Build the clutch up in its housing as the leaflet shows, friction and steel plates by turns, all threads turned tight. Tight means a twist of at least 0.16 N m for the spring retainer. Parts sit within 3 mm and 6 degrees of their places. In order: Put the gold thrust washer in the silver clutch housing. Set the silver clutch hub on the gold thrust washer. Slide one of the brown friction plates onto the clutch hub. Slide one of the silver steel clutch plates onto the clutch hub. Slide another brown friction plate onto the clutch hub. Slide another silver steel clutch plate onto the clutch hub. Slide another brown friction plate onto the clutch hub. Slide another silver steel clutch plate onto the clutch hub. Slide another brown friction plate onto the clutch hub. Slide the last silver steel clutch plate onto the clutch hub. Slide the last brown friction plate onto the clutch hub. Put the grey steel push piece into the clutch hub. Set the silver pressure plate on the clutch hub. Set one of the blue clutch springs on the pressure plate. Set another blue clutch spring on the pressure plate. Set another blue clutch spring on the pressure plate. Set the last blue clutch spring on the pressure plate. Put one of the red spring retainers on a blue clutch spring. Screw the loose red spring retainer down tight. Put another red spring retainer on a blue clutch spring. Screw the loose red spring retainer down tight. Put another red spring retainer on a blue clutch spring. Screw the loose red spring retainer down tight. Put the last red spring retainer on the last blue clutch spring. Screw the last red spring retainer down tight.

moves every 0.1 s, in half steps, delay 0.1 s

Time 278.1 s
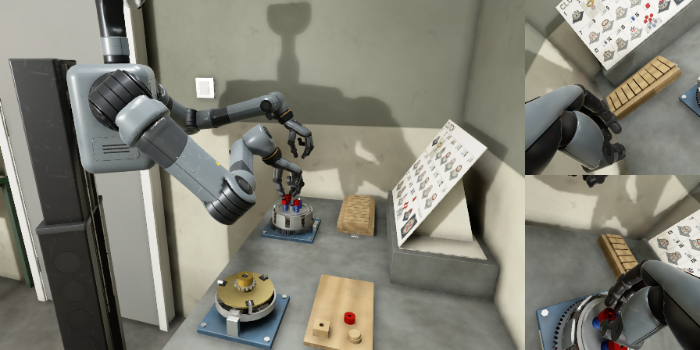C517 R521597523500600500589500546018t516531623i525566624m506565624r487541558e484565426 L537578572500600500404500530013t517468624i525438624m506439624r487460566e428547594

R503498500500380500500i500499500r500500502
R503498500500388500500t500497500r500499505
R504498498502394501500i500501500r500499505
R504500498500398503500r500499505
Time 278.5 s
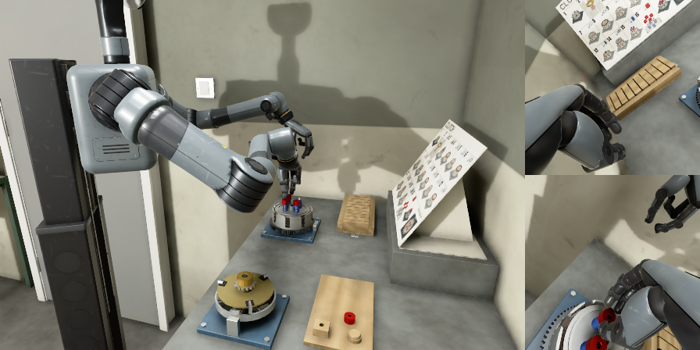C517 R521597523501600499523501597020t516529623i525565624m506565624r487540561e493552413 L537578572500600500404500530013t517468624i525438624m506439624r487460566e428548594

R504502498500400503500m500501500r500500504
R503504500500398503500t500501501i500499501m500499501r500500503
R503506502499392502500t500504501i500497501m500501501
R500506503499400502500i500496500
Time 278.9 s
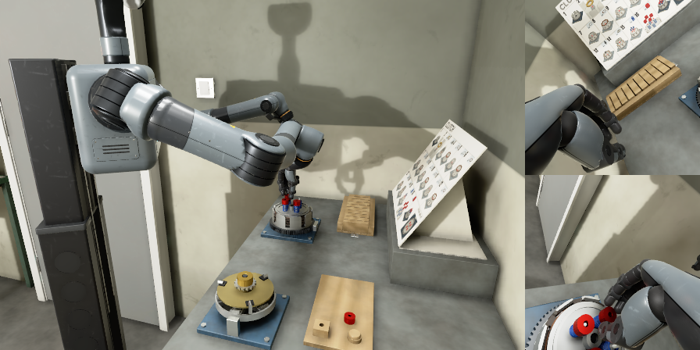C517 R522598522501600500441501581020t516529624i525566625m506566625r487540566e501540426 L537578572500600500404500530013t517468624i525438624m506439624r487460566e428548594

R499502502500478503500t501502499i500498499m500499499
R498500499499566502500t501506498i500497499m500496499r500500499
R497500495500602500500t501512496i500496499m500493498r500500497
R492500497503602500500t502514496i499493498m500493498e470546425
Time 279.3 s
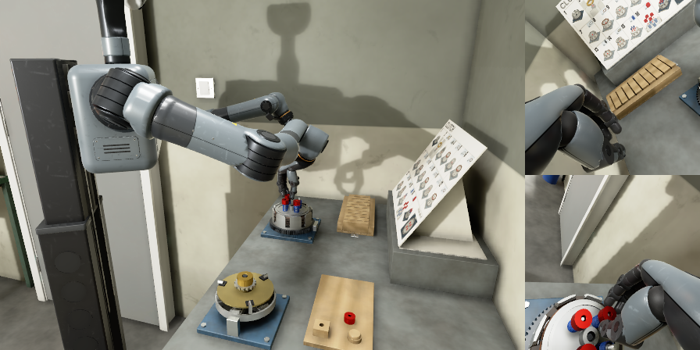C517 R523599523500600499453501588016t516531623i525565625m506564624r487540566e501541425 L537578573500600500404500530013t517468624i525438624m506439624r487460566e428548594

R494500501502600501500i499492498r500500497e460560448
R496500505500600500500t503513496i499490497m500493497r500500497
R496500505500602500500r500500497
R495500503501610498500t503514496m500494498r500500497
